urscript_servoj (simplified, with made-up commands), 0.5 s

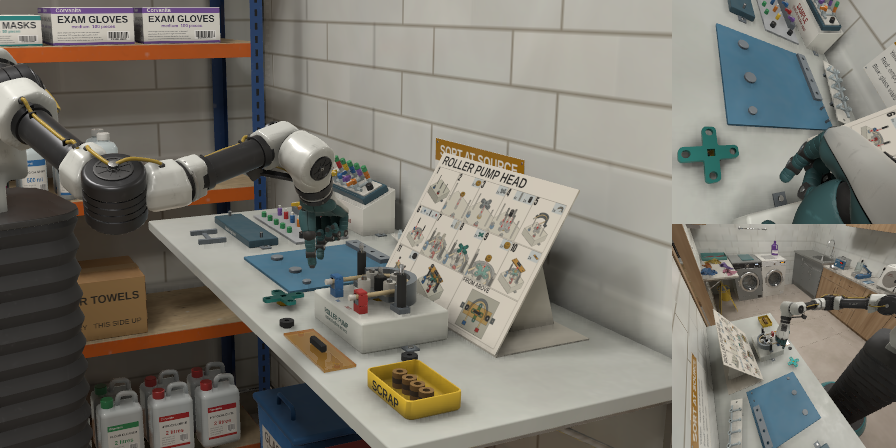R joints 11 67 94 89 -72 -37, 443 -479 115, 0 -1 -100, 77 64 -1, 25, tips 15 20 124, 15 75 126, 6 44 74, -10 40 66, -21 39 59. Torso joints 433. Base. Camera -451 -1739 554, 58 78 -24, 80 -60 0
servoj([0.1874, 1.1657, 1.6412, 1.5483, -1.2601, -0.6541])
rq_move(190)
set_thumb([0.015, 0.020, 0.124])
set_index([0.015, 0.075, 0.126])
set_middle([0.006, 0.044, 0.074])
set_ring([-0.010, 0.040, 0.066])
set_little([-0.021, 0.039, 0.059])
set_torso([0.433])
set_base([0.000, 0.000, 0.0000])

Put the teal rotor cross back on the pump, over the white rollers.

servoj([-0.0451, 1.0699, 1.9325, 1.2830, -1.0773, -0.3365])
set_thumb([0.016, 0.020, 0.124])
set_middle([0.006, 0.044, 0.075])
set_ring([-0.010, 0.040, 0.065])
set_base([0.000, 0.000, 0.0004])
